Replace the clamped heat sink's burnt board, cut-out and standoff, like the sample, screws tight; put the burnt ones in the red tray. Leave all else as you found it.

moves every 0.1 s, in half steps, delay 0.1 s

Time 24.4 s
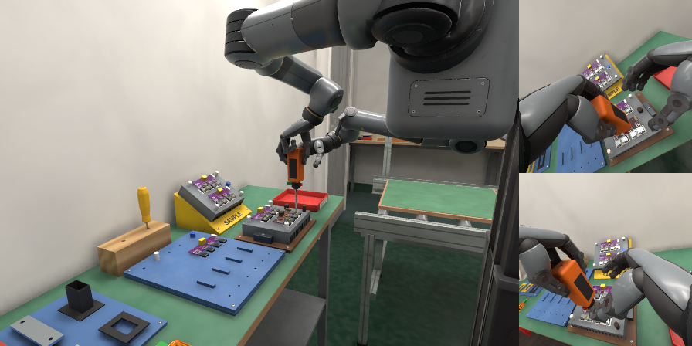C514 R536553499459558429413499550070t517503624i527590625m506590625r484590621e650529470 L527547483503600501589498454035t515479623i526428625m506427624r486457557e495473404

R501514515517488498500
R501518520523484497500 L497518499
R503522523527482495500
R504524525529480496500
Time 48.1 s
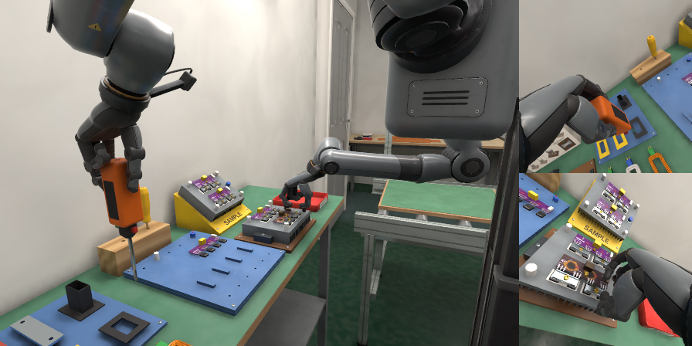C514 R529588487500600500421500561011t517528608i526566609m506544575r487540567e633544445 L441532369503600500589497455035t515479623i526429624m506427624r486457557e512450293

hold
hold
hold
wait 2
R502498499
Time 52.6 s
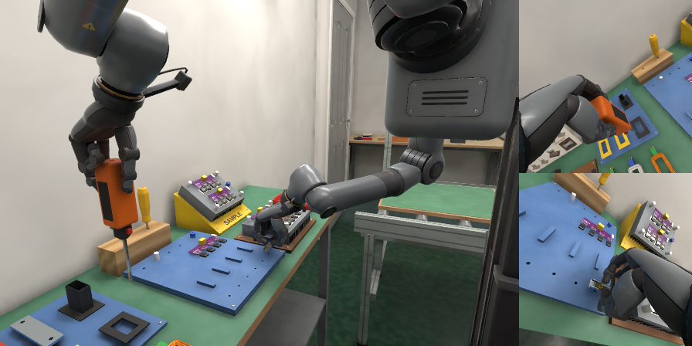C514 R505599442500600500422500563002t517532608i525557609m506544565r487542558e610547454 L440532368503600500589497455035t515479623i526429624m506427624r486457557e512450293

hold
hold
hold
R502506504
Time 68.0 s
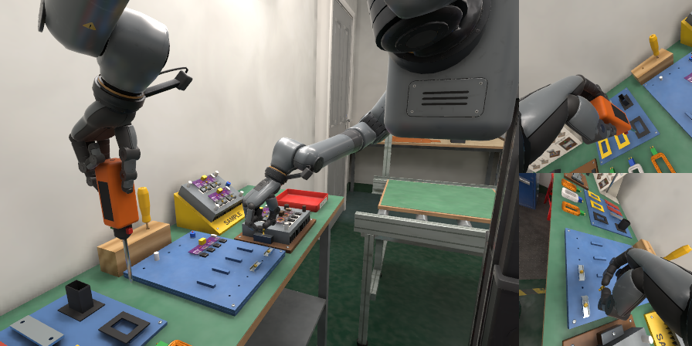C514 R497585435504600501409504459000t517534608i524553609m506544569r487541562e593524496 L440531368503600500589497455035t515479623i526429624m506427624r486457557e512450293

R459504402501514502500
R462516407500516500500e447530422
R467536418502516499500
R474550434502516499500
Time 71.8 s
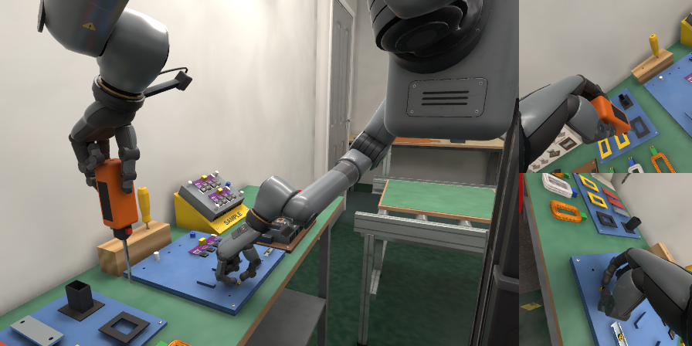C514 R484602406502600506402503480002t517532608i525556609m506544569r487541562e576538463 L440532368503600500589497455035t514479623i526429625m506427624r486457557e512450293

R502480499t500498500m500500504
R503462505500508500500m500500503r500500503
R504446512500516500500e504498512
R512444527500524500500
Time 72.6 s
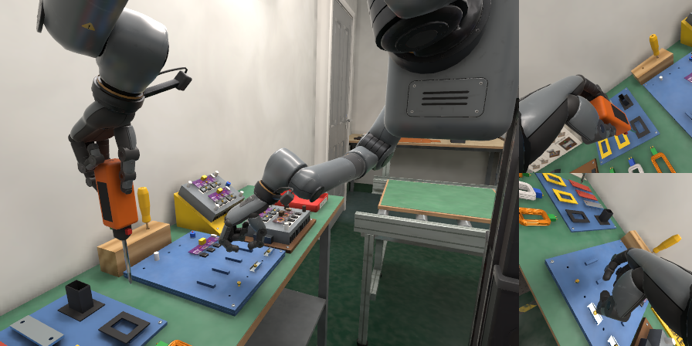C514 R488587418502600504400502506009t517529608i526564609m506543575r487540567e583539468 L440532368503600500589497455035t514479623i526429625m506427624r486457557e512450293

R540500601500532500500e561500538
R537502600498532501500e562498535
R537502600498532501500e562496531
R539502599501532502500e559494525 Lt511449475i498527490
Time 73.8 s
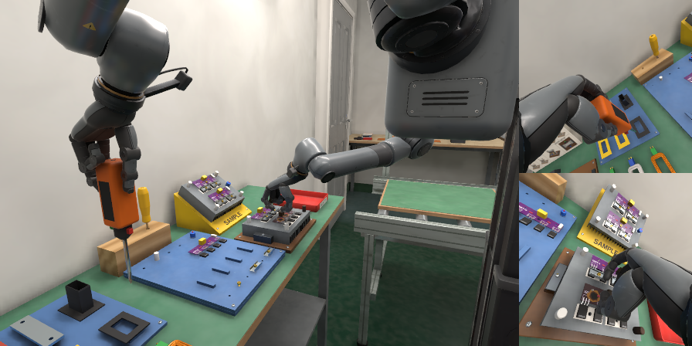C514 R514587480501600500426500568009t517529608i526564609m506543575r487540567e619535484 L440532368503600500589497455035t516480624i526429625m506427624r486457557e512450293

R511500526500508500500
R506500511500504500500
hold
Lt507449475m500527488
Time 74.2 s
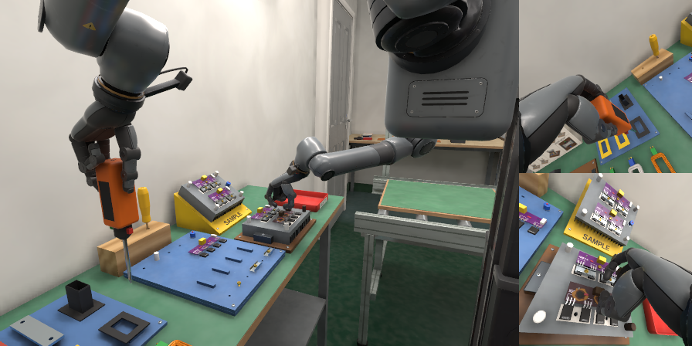C514 R515587485500600499430501572009t517529608i526564609m506543575r487540567e622534485 L440532368503600500589497455035t516480624i526429625m506427624r486457557e512450293

hold
R500502500
R503512501
R504522500501502502500
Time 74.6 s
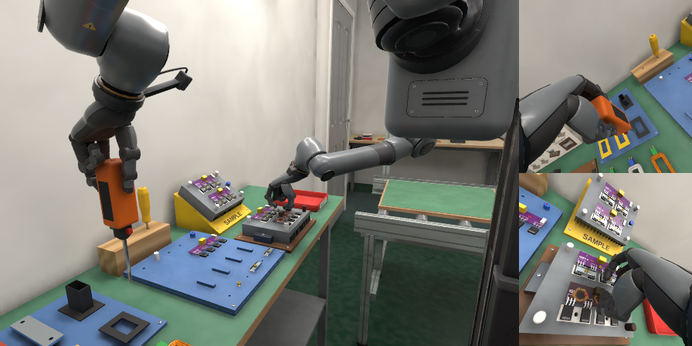C514 R515587485500600500430500572009t517529608i526564609m506543575r487540567e621534485 L440532368503600500589497455035t515480624i526429625m506427624r486457557e512450292

R506526499
R504526498
R500516500
hold
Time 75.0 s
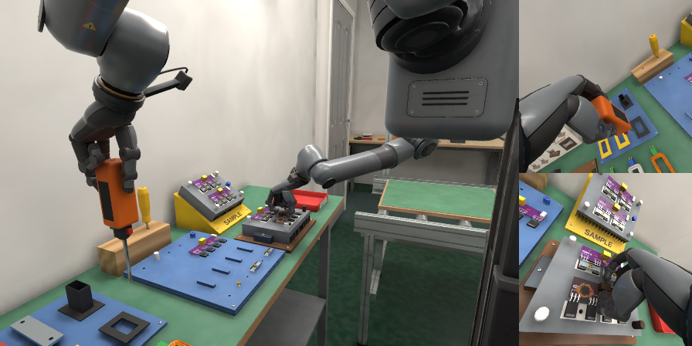C514 R516593484500600500431500572009t517529608i526564609m506543575r487540567e622535483 L440532368503600500589497455035t515480624i526429625m506427624r486457557e512450292

hold
hold
Rt500505500i499495500
hold
Ri499495500
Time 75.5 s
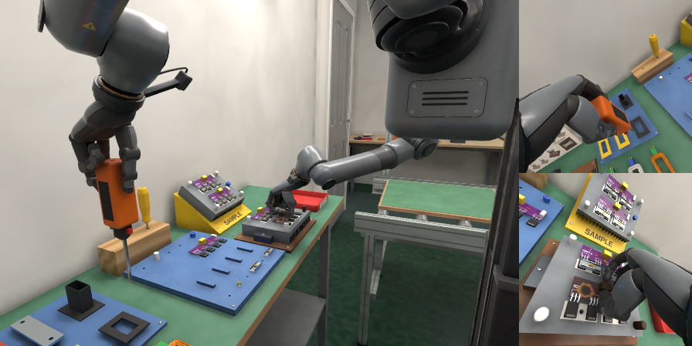C514 R516593484500600500431500572005t517531608i525561609m506543575r487540567e622535483 L440532368503600500589497455035t515480624i526429625m506427624r486457557e512450292

Rt500498500i499495500
Ri499495500
Rt501500499i500499499
Rt501506497i500497497m500500498r500500498
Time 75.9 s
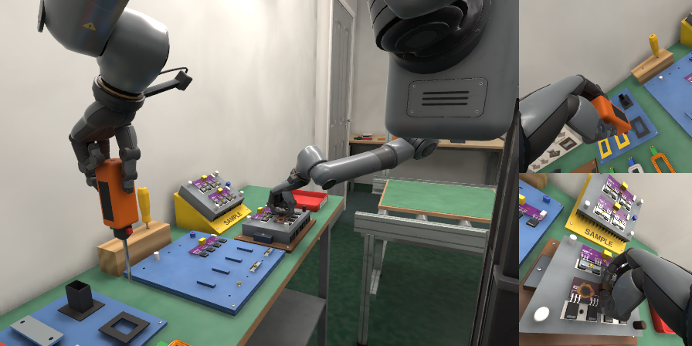C514 R516593484500600500431500572004t517530608i525556609m506543575r487540567e622535483 L440532368503600500589497455035t515480624i526429625m506427624r486457557e512450292

Rt502510496i500495496m500500497r500500497
R502494499t501510496i499493496m500500497r500500497
R502484499t501510497i499491496m500500497r500500497
R503472505m500500497r500500497
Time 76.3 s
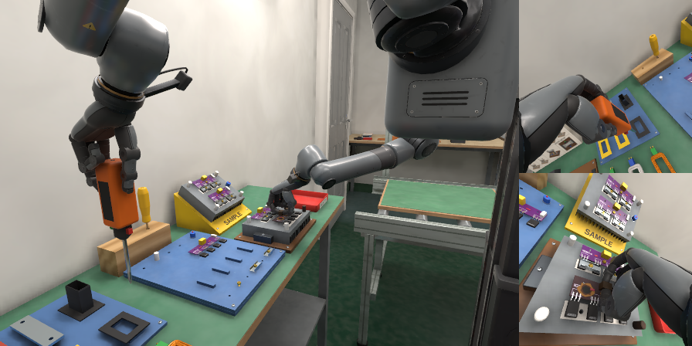C514 R516592484500600500431500572001t517532607i525557609m506544571r487540564e622535483 L440532368503600500589497455035t515480624i526429625m506427624r486457557e512450293

R506460511i499490495m500500497r500500497e505486518 Lt507449475
R512460527t502510496m500500497r500500497
R523474551
R533488575i499490494m500500497r500501497
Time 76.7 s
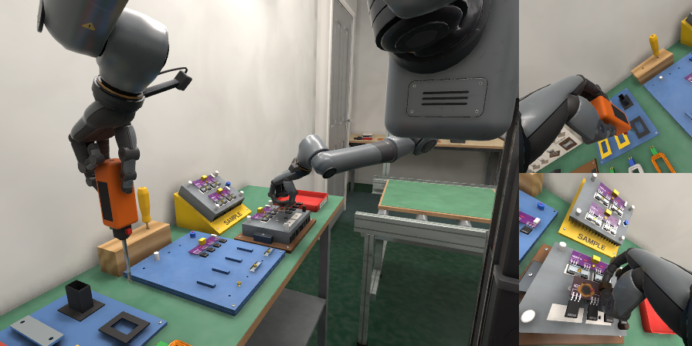C514 R518585489500600500431500572001t517533607i525556609m506544568r487540560e624532486 L440532368503600500589497455035t514479623i526429625m506427624r486457557e512450293

R543496593
R546500600497500499500
R546500603m500501498r500501499e541450530
R547500604500502500500e536448529
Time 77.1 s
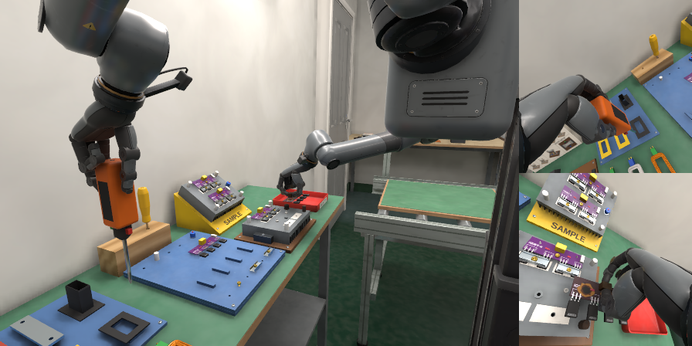C514 R527584508500600499431501572001t517533607i525556609m506544565r487541557e633524492 L440532368503600500589497455035t514479623i526429625m506427624r486457557e512450293

R547500604e533450523
R546500603e527452522
R548500603
R547506602
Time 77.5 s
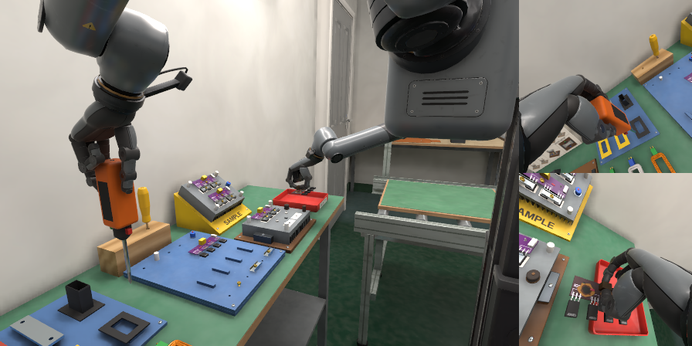C514 R537584531500600499431501572001t517533607i525556609m506545564r487542557e640513497 L440532368503600500589497455035t514479623i526429625m506427624r486457557e512450293

R542518596498500501500
R534534577
R524546553
R513548529
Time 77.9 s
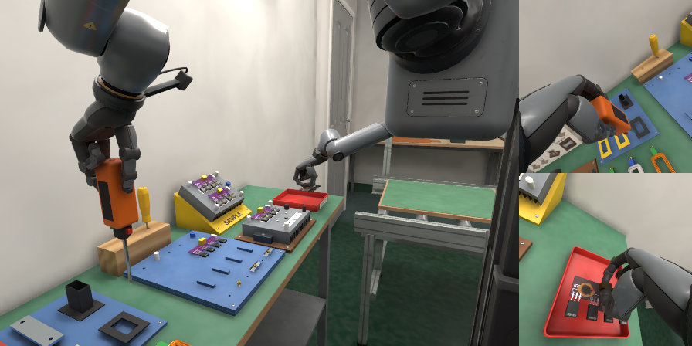C514 R546589549500600498431501572001t516533607i525556609m506545564r487542557e641508500 L440531368503600500589497455035t514479623i526429625m506427624r486457557e512450293

R508536514
R503520505
hold
hold
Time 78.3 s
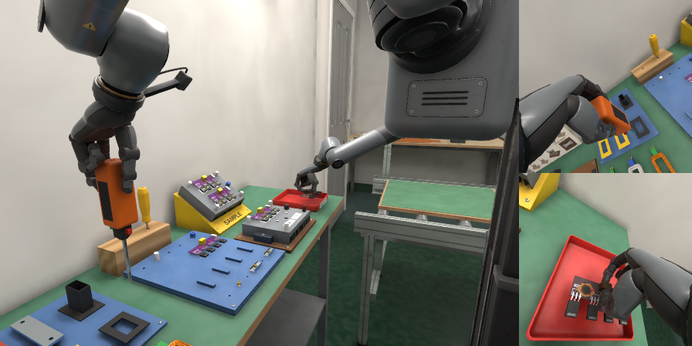C514 R547596552500600498431501572001t517533607i525556609m506545564r487542557e638511499 L440532368503600500589497455035t514479623i526429625m506427624r486457557e512450292

R502500499
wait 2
R499506498502498504500
R498516496504496507500
R499530494506496506500
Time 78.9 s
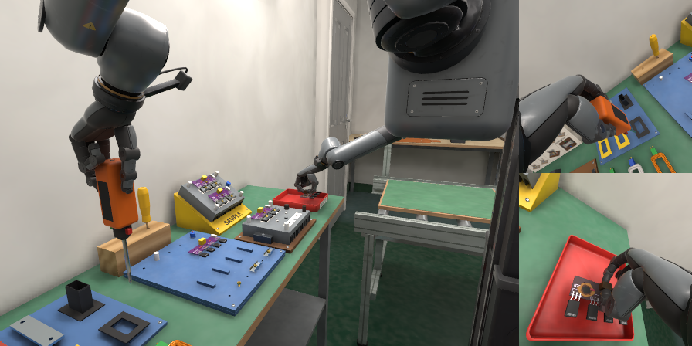C514 R547596552499600499430500572001t517533607i525556609m506545564r487542557e638512499 L440532368503600500589497455035t514479623i526429625m506427624r486457557e512450293

R500536496505496504500
R501536497
R500526500
R500514500
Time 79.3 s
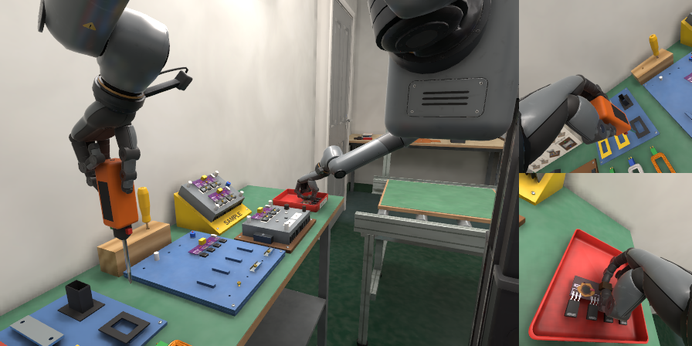C514 R546603551496600501429496570001t516533607i525556609m506545564r487542557e637518495 L440532368503600500589497455035t514479623i526429625m506427624r486457557e512450293

hold
R502504499500500500500
hold
Rt502507497i500492495
Rt501502499i500497498
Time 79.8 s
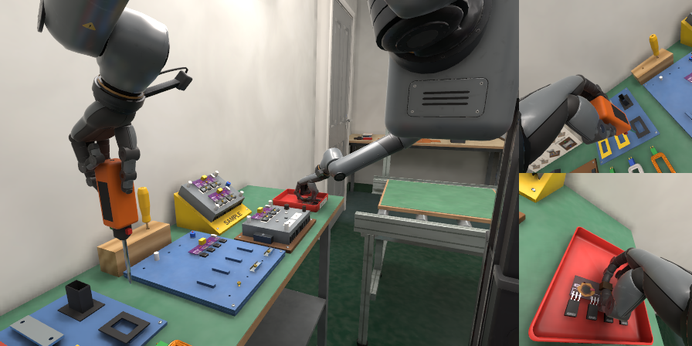C514 R546605551495600502429495570001t516533607i525556609m506545564r487542557e637519495 L440532368503600500589497455035t514479623i526429625m506427624r486457557e512450293

Rt500499500i500501500
Rt500499500
R500500500t500498500i500502500
R500490500t500497500i500503500
R500478500t500495501i501507500m500500502r500499502
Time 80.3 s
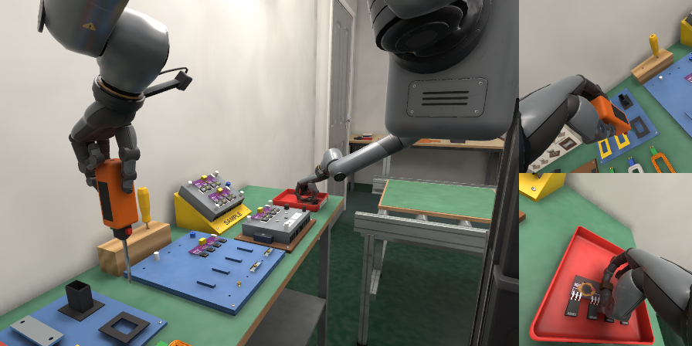C514 R546605551496600501429496570004t516531607i525558609m506545564r487542557e637519495 L440532368503600500589497455035t514479623i526429625m506427624r486457557e512450293

R497456495m500499506r500499505
R492438486t501500500i500503500m500500506r500498506e518462517
R478428467m500500506r500499506
R462428446499500498500m500500505r500500505
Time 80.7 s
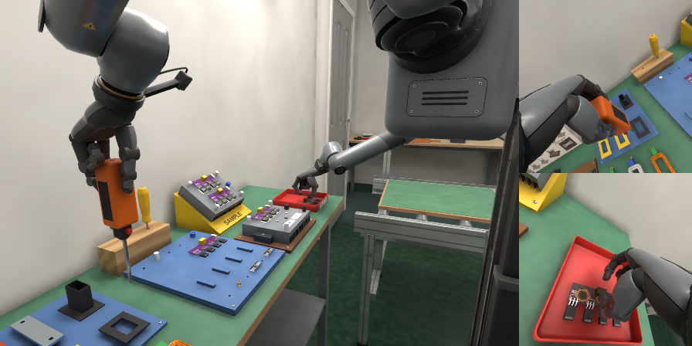C514 R545596550495600502429496570011t517527608i526564609m506544569r487541561e640514497 L440531368503600500589497455035t514479623i526429625m506427624r486457557e512450293

R447446426m500500504
R439470415m500500503r500500502
R435488408499502498500e467540488
R434496406e457544487
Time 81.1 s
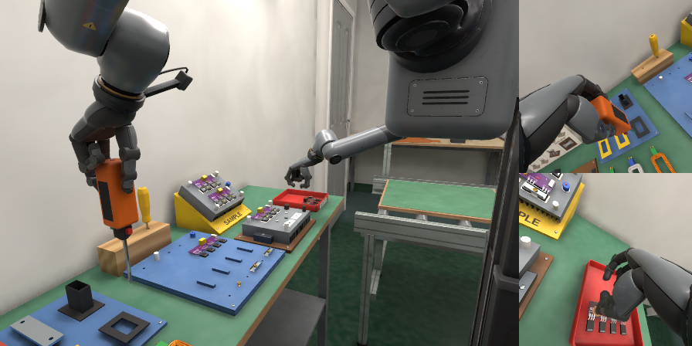C514 R535585535496600501429496570009t517529607i526564609m506544574r487540566e639515497 L440532368503600500589497455035t514479623i526429625m506427624r486457557e512450293

R432498407e450548483
R434500406e446548479
R434498406e440546477
R435498408499500498500e435542476
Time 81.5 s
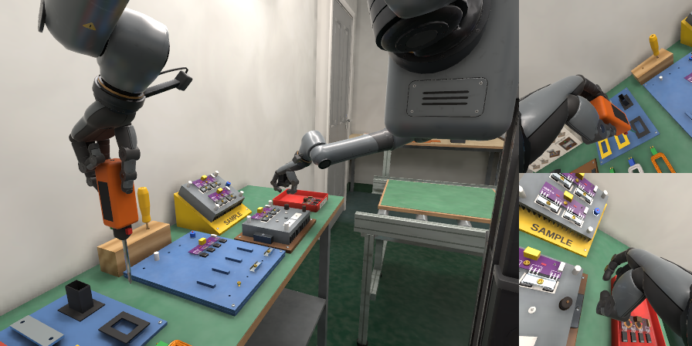C514 R520585515497600501430497571009t517529607i526564609m506544575r487540567e629525493 L440532368503600500589497455035t514479623i526429625m506427624r486457557e512450293

R435500408e431540473
R434500406e428536468
R434498406e425532465
R435498408499500498500e424526463 Lt510449475
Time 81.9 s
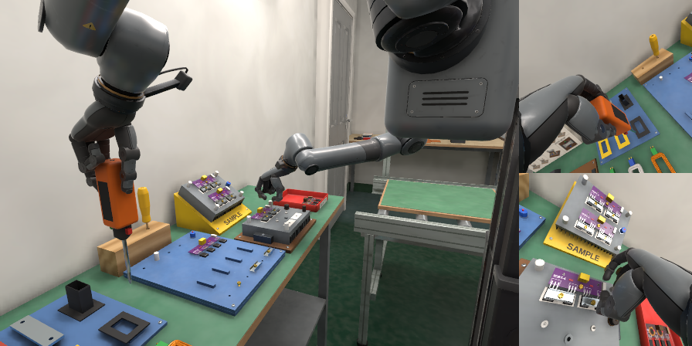C514 R505585495498600501430498571009t517529607i526564609m506544575r487540567e614533487 L440532368503600500589497455035t514479623i526429625m506427624r486457557e512450292

R434498406e419522459
R432498407e420516456
R431500412500502500500e416508454
R424500416e411500452
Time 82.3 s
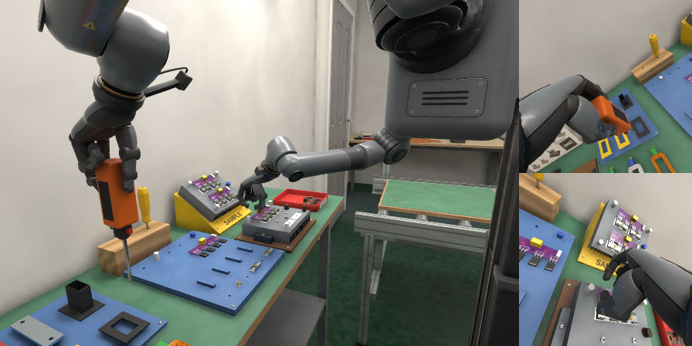C514 R491585475499600500430499572009t517529607i526564609m506544575r487540567e597538479 L440531368503600500589497455035t515480624i526429625m506427624r486457557e512450293

R415498430500500500500e404488456
R406500443e396470471
R408506463500500500500e402460473
R414516480e415462464
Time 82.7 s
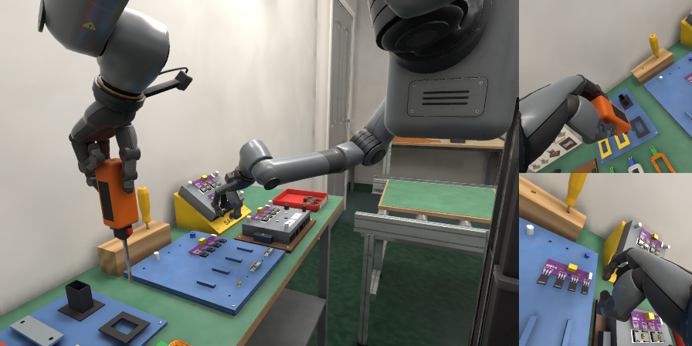C514 R472585460499600500431499572009t517529607i526564609m506544575r487540567e576535470 L440532368503600500589497455035t516480624i526429625m506427624r486457557e512450293

R435534489
R459548495498500501500
R479542500
R494528501
